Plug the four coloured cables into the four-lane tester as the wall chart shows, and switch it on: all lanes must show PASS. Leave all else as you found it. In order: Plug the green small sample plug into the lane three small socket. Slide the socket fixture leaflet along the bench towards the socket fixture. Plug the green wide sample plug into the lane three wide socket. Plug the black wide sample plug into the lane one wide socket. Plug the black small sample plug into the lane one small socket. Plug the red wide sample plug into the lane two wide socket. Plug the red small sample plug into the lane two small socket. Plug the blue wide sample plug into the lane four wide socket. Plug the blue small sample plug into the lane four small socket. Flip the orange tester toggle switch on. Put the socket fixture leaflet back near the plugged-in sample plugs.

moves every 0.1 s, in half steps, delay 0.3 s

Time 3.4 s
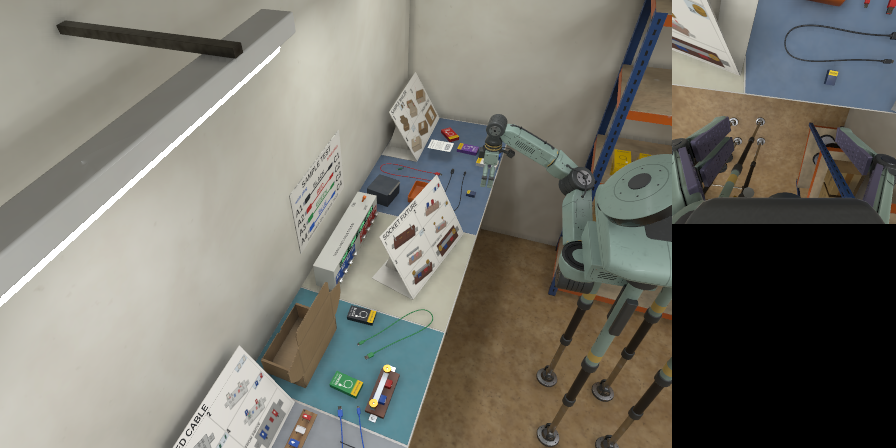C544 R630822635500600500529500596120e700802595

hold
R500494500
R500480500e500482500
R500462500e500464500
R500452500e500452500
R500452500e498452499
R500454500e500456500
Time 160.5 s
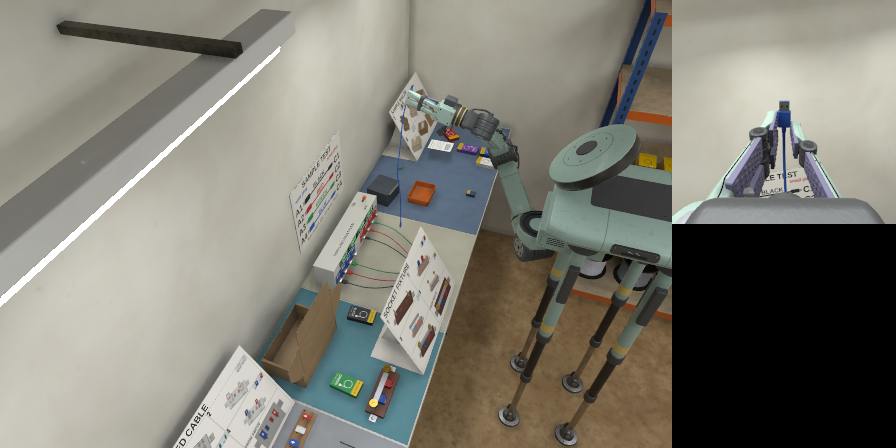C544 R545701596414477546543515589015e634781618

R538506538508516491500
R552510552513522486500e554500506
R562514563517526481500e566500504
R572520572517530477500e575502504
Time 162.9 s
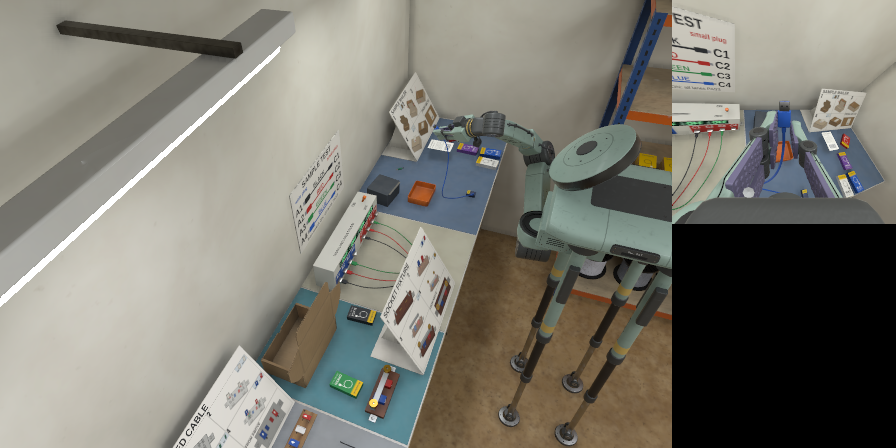C544 R575759625445553564559470575015e669786619

R430580446470490485500
R432580449471490481500
R436582451474492480500
R436586451475492476500e428514502
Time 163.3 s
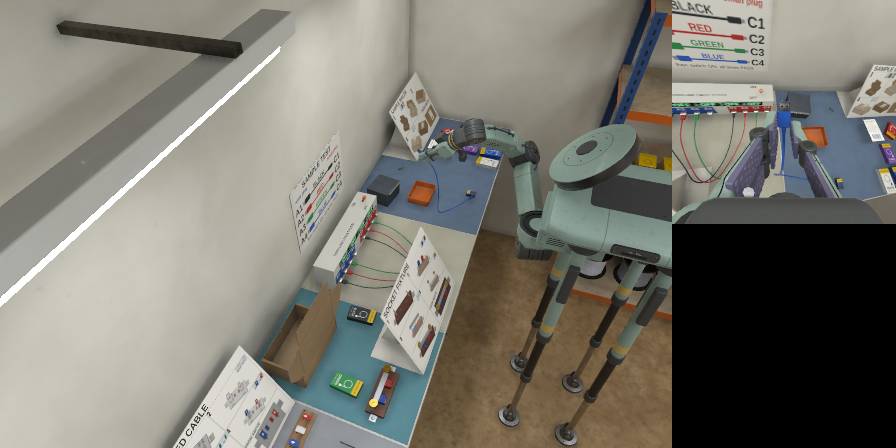C544 R560777614446571545550484585015e656788623

R438586452476492475500e426516499
R439590454475492472500e434502491
R442592458478494471500e440496487
R444590459479494472500e430504485
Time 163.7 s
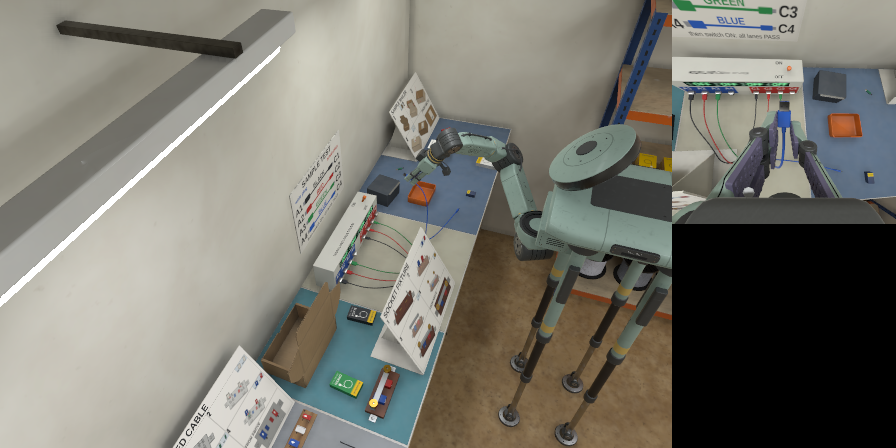C544 R547794603457586527543493590015e641791624

R445590457480494470500e418520484
R449594456483494469500e410530481
R454594454486494468500e413532476
R457594449488496473500e427522473
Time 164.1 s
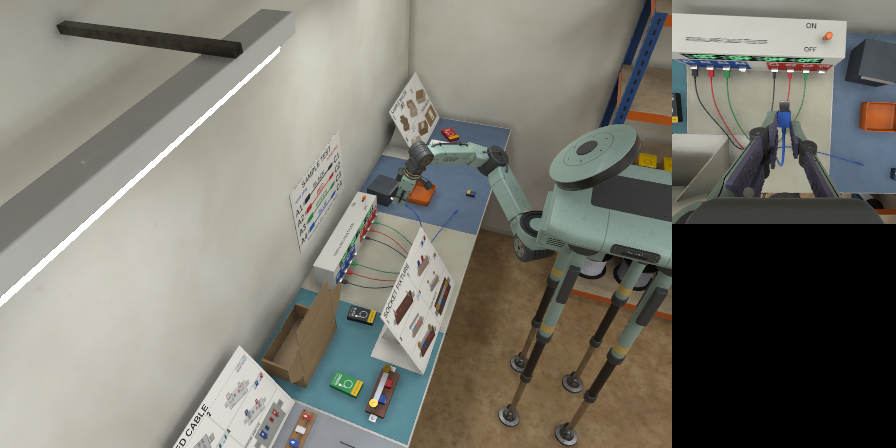C544 R535813594476597511538499592015e626791621

R461592449493496482500e443514476
R465590450497496492500e457522484
R468586454e463532489
R469578461499498502500e469534491
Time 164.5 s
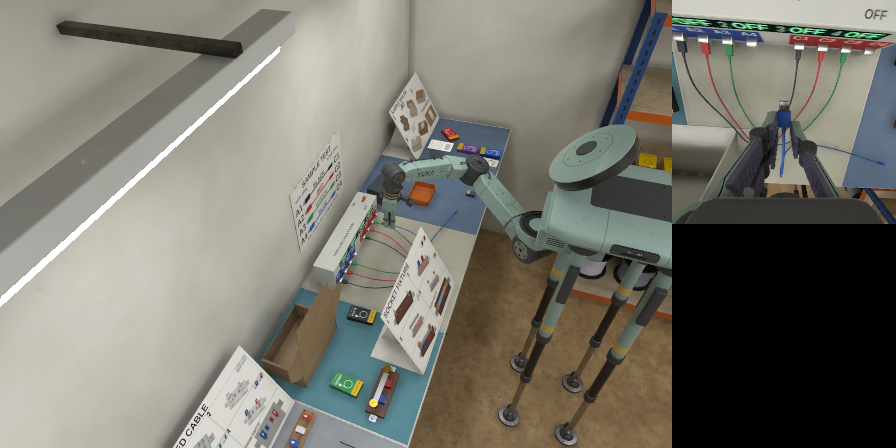C544 R525833584498600501535500594015e609797616

R473566467
R477552477
R481536488
R486522496500498500500
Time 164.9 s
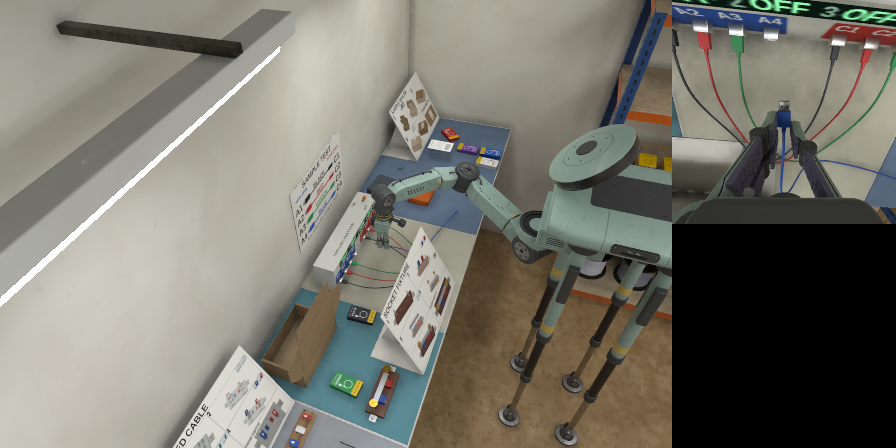C544 R518850575500600500533500594015e600803613

R491510501
R496504500
hold
hold
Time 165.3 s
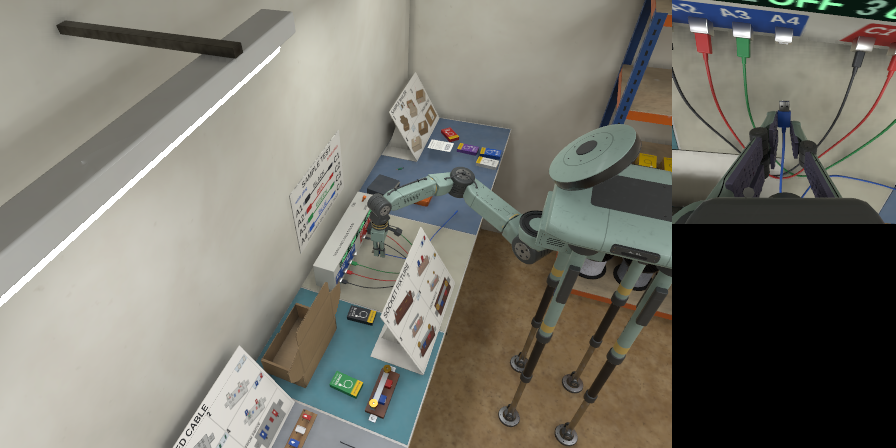C544 R515857572500600500532500595015e596807611

hold
hold
hold
hold
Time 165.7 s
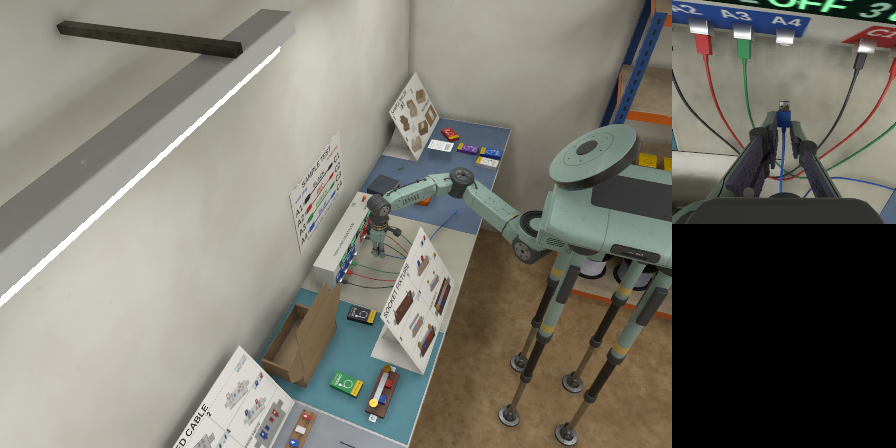C544 R515858572500600500532500595015e595808611

R492504503
R482510506
R470520509
R463524510
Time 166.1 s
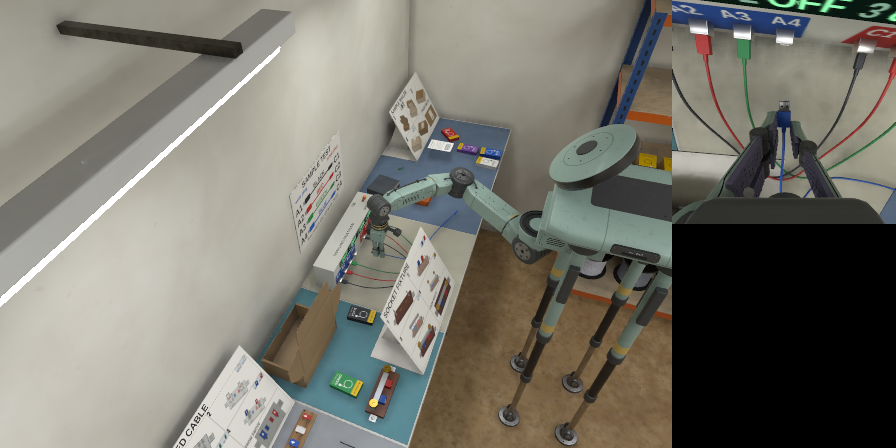C544 R514858572500600500532500595015e596808611

R460526513501498503500e478510484
R462524512e478508484
R469518511e482508486
R477514508e486506487
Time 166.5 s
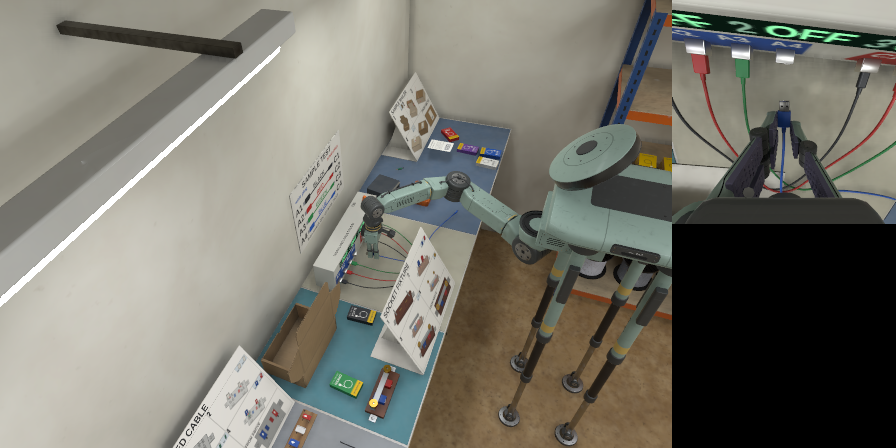C544 R508862574500600500532500595015e592810609

R488508503
R496500500
hold
R500500500
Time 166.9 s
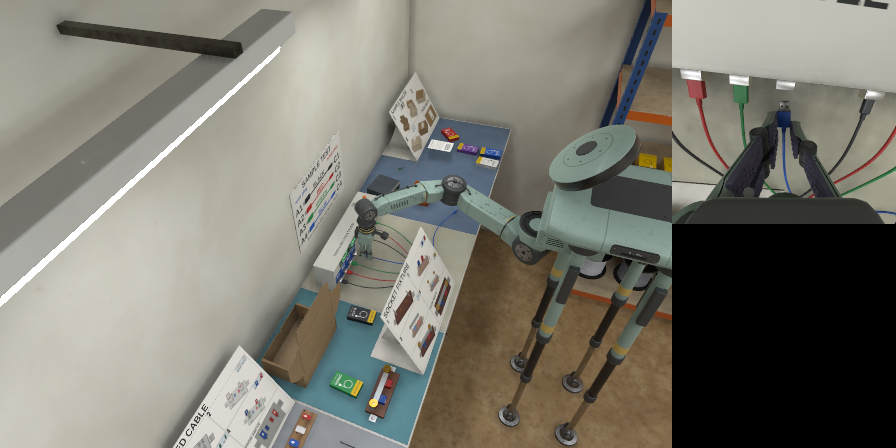C544 R502866576500600500531500595015e588812605

hold
hold
hold
hold
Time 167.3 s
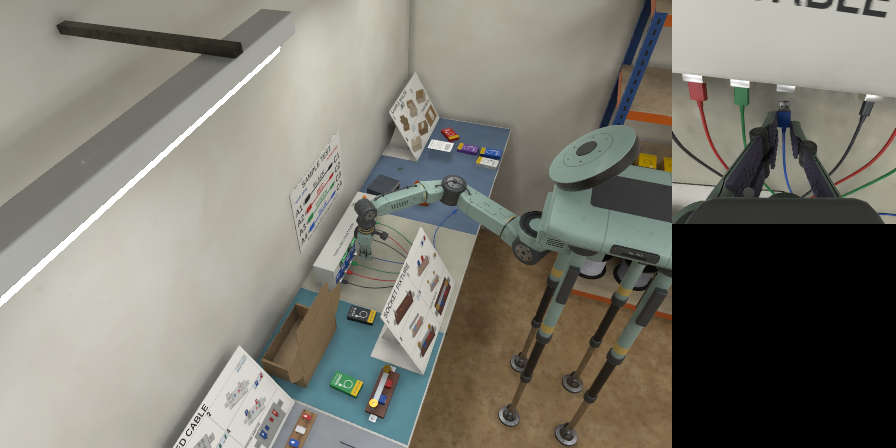C544 R502866576499600500531500595015e588812605

hold
hold
hold
hold
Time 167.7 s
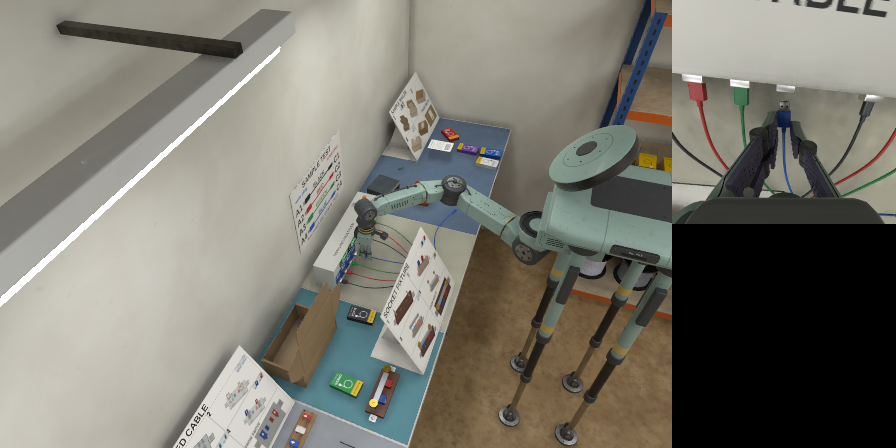C544 R502866576499600500531500595015e588812605

hold
hold
hold
hold
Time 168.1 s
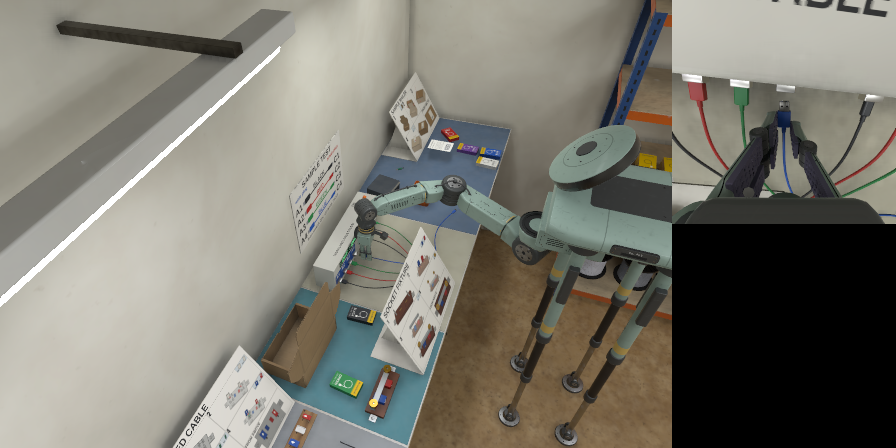C544 R502866576499600500531500595015e588812605

hold
hold
hold
hold
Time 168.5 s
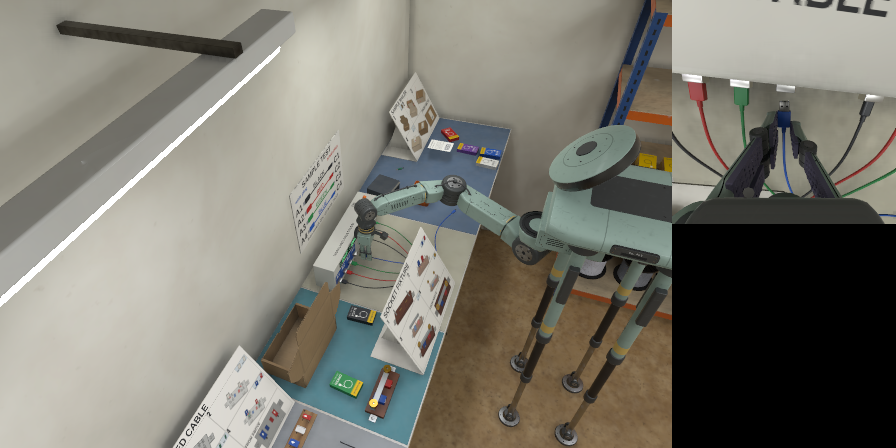C544 R502866576499600500531500595015e588812605

hold
R492500503
R484500506
R484500506
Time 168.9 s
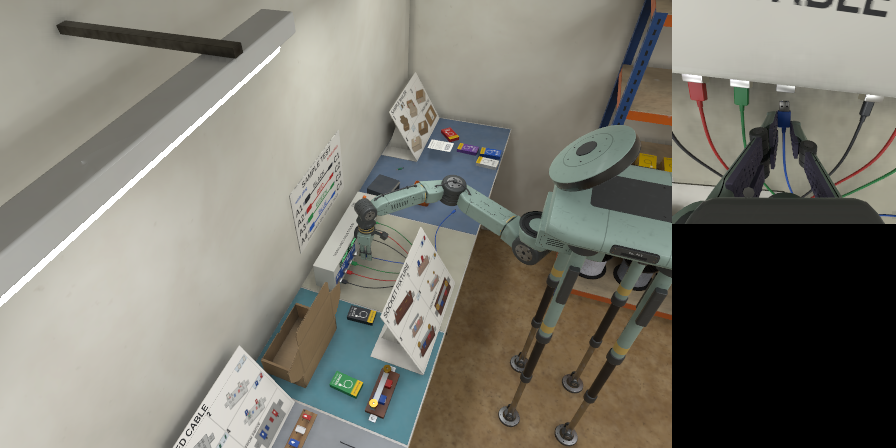C544 R502866576499600500531500595015e588812605

R491500507
R496500505500502500500
R497500503500506500500
R493500501500514500500
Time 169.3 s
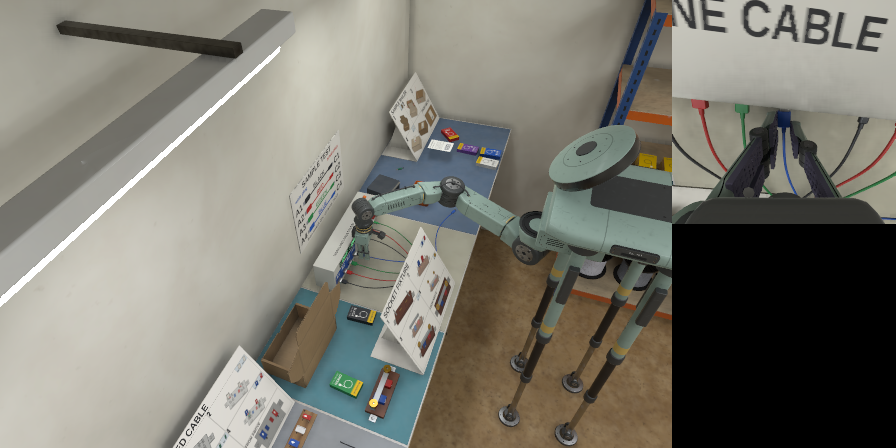C544 R499866577499600500531500595015e586812604

R492500499502516501500
R494500499502512501500
hold
hold
